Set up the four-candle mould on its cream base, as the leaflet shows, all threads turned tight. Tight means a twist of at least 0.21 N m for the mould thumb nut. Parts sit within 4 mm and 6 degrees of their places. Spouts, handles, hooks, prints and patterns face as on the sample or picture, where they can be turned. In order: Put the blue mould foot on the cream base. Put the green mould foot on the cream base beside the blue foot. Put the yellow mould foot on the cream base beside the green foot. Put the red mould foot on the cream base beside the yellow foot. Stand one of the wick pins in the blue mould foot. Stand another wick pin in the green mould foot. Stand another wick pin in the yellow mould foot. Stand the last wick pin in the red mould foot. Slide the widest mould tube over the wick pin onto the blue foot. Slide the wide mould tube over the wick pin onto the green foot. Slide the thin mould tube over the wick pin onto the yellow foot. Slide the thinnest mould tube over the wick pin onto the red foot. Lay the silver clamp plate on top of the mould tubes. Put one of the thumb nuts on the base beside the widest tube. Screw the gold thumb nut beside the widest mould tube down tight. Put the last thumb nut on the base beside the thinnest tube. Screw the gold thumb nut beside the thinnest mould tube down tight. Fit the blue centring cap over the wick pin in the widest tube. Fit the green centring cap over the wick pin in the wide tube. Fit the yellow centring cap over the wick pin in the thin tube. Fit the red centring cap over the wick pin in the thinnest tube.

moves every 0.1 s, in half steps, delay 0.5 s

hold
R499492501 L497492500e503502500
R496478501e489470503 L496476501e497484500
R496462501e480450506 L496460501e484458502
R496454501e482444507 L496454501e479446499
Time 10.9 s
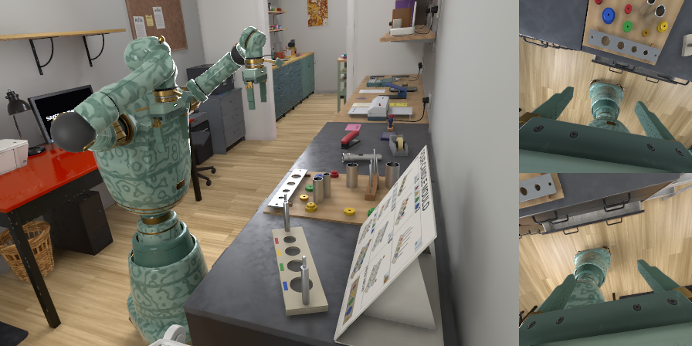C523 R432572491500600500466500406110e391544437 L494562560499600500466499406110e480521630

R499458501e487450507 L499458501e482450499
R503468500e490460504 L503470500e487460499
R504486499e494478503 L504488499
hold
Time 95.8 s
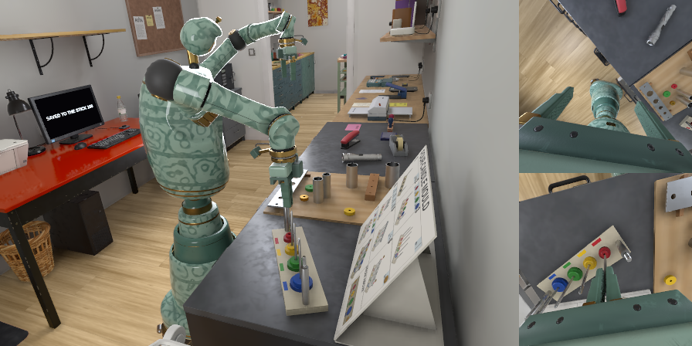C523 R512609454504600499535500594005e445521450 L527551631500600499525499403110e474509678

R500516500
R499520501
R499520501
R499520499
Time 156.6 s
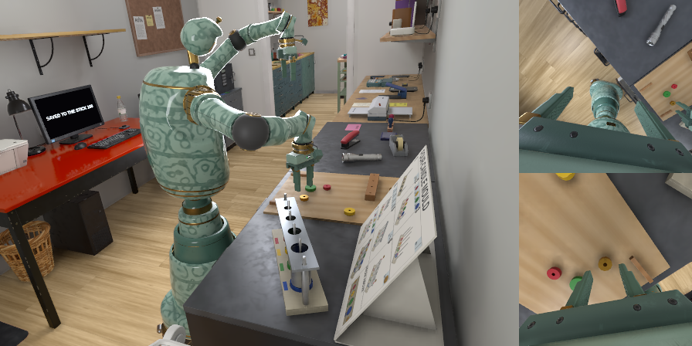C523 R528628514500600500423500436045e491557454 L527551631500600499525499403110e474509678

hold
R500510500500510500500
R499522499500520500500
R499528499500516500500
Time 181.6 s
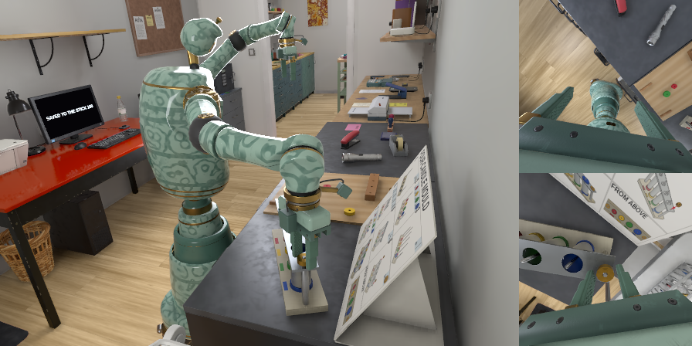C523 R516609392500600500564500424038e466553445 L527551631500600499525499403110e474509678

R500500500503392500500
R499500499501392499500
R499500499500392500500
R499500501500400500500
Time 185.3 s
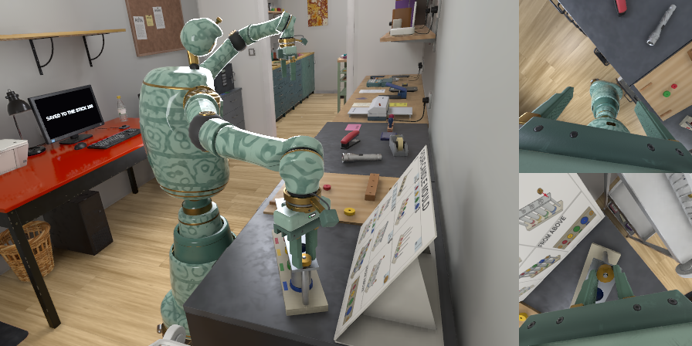C523 R516609392500600501416500446028e466551445 L527551631500600499525499403110e474509678

R499498499497608500500e500504497
R499498499497600500510
R499498499497562500500
R499498499497522500500
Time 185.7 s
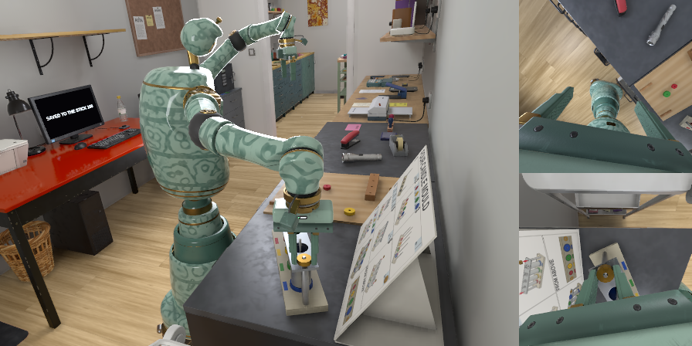C523 R516609392500600501406500535028e466550445 L527551631500600499525499403110e474509678

R500498500500504500500
hold
hold
hold
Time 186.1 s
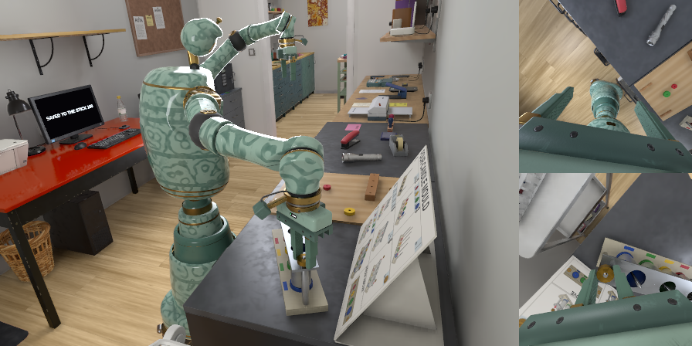C523 R516609392500600501455500589038e466550445 L527551631500600499525499403110e474509678

R500498500500454500500
R500500500500408500500
R499500501501392501500
R499498501501392501500
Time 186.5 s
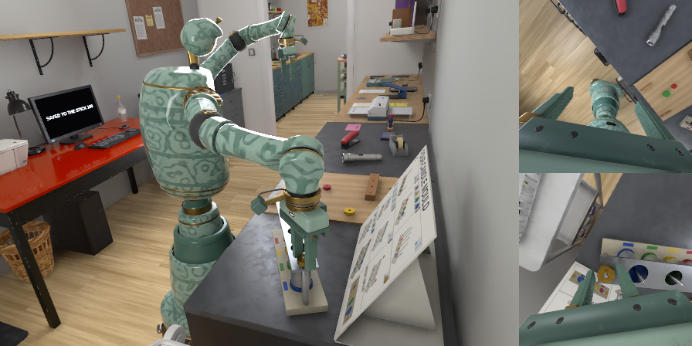C523 R516609392500600500459500591038e466550445 L527551631500600499525499403110e474509678

R500498500503392500500
R499500501503392500500
R499500501501390501500
R499500499500390500500
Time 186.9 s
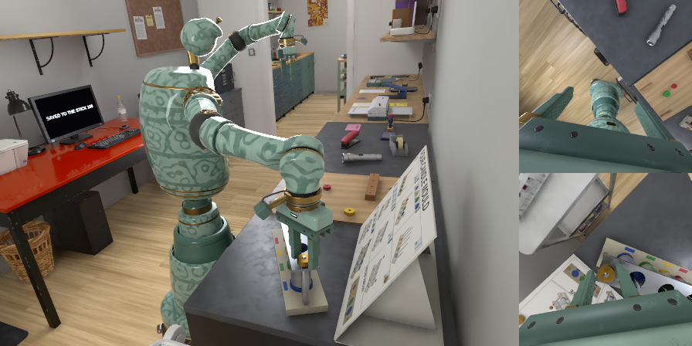C523 R516609392500600500424500565038e466550445 L527551631500600499525499403110e474509678

R500500500503392500500
R499498501501392501500
R499498501500392500500e497508500 Le500498500
R499498501501392501500
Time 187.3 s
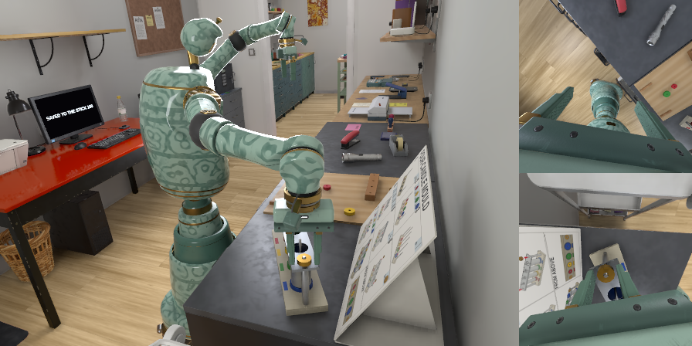C523 R516609392500600500401500489038e466551445 L527551631500600499525499403110e474509678

R500500500503392500500
R500500500501392501500
R500500500500390500500
R499498501500392500500
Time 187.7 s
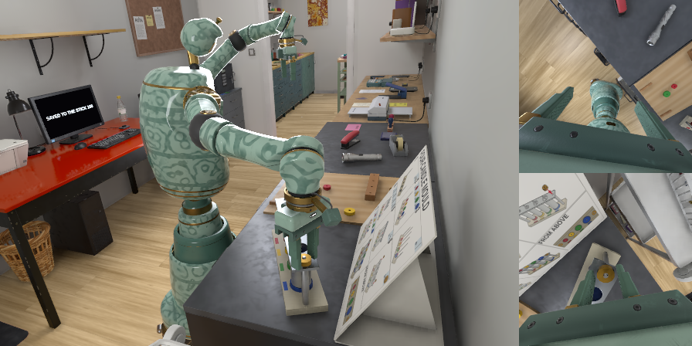C523 R516609392500600500441500419038e465551444 L527551631500600499525499403110e474509678

R499498501503392500500
R500500500503390500500
R500500500501392501500
R500500500500392500500e499506499
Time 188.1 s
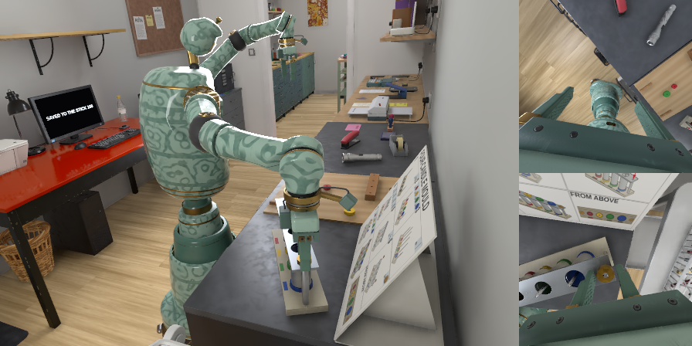C523 R516609392500600500519500402038e465552445 L527551631500600499525499403110e474509678

R499498501500392500500
R499498501501392501500
R500498500503392500500
R500500500503392500500
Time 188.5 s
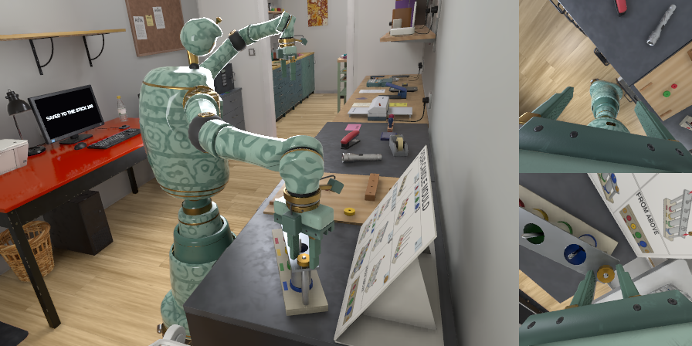C523 R516609392500600500585500447038e466552445 L527551631500600499525499403110e474509678

R500500500500392500500
R500500500500398500500
R497498500500436500500
hold
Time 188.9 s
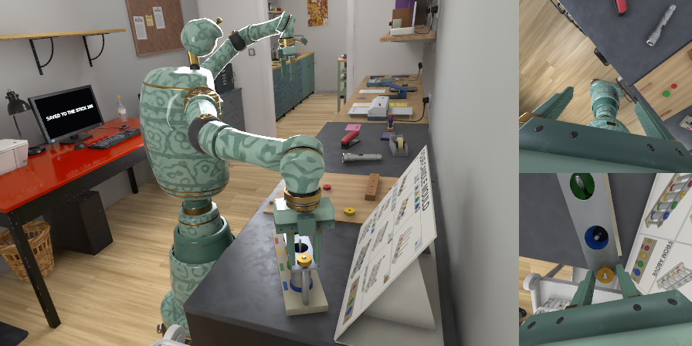C523 R516609392500600500599500516038e465553445 L527551631500600499525499403110e474509678

hold
R500500500500500500462
hold
hold
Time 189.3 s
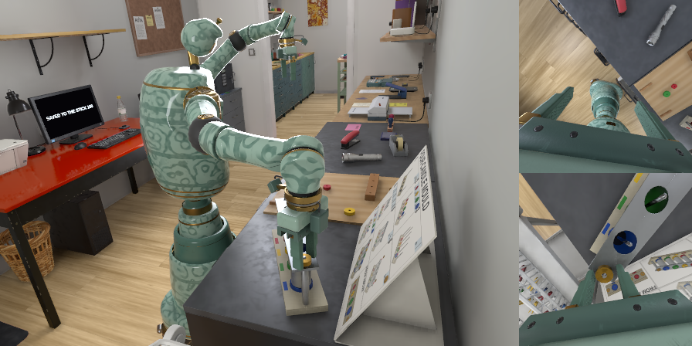C523 R516609392500600500552500585038e465553444 L527551631500600499525499403110e474509678

hold
hold
hold
hold
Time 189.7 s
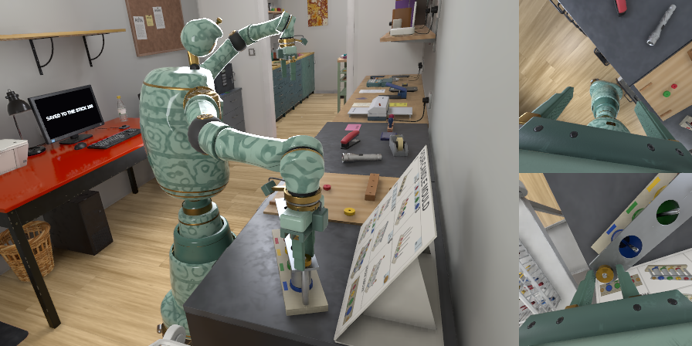C523 R516609392500600500548500587038e465553444 L527551631500600499525499403110e474509678

hold
R500498503501546499500
R500498503500592500500
R500498503499608499500
R500498503499608499500
R500498503499610499500
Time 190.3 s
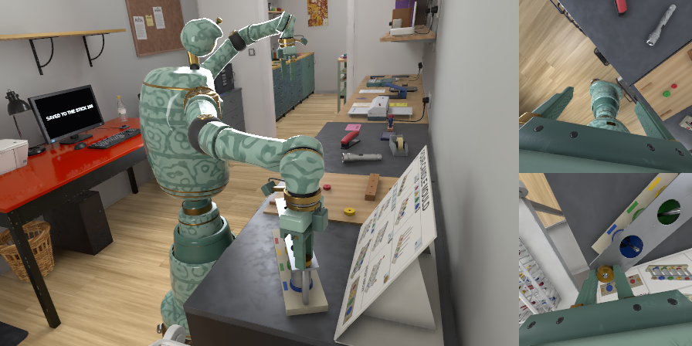C523 R516609392500600499549501587028e465553444 L527551631500600499525499403110e474509678

R501498501499610499500
R501498501499610499500
R501498501499608499500
R500498503499608499500
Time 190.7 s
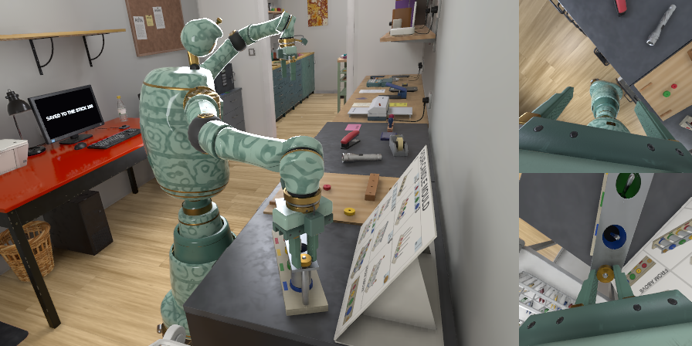C523 R516609392500600500595500531028e465552444 L527551631500600499525499403110e474509678

R500498503499610499500e500504497
R500498503499608499500
R501498501499608499500
R500498503499610499500
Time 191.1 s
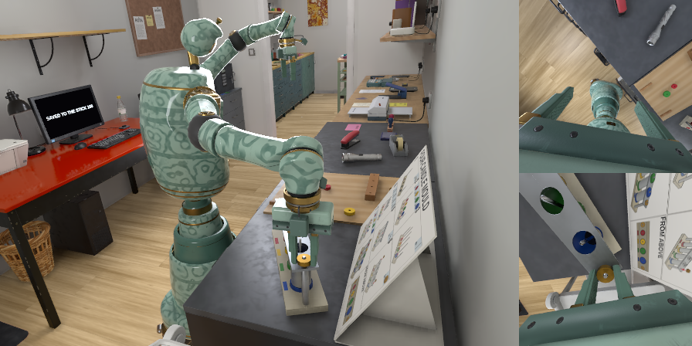C523 R516609392500600500588500452028e465551445 L527551631500600499525499403110e474509678

R500498503497610500500
R500498503497608500500
R500498503497608500500
R500498503497608500500
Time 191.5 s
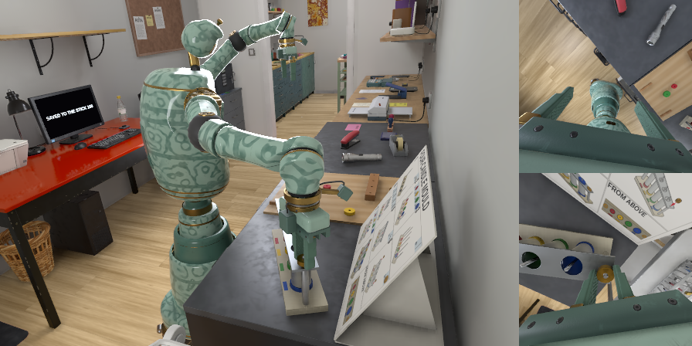C523 R516609392500600500524500403028e466551445 L527551631500600499525499403110e474510678

R500498503497608500500
R500498503497608500500
R500498503497608500500e496502499
R500498503497610500500
